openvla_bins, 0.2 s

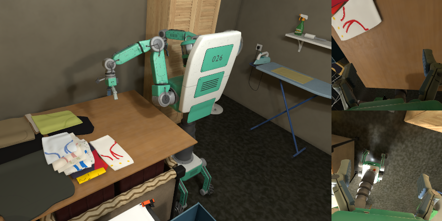R -35 -494 2232, -8 84 53, 79 -27 55, 116. L -349 -84 1569, 3 95 31, -52 -25 82, 116. Base. Camera 1896, 9 -84 -53

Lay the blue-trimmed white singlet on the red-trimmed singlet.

128 128 128 128 128 128 255 132 137 111 127 114 122 255 128 128 128
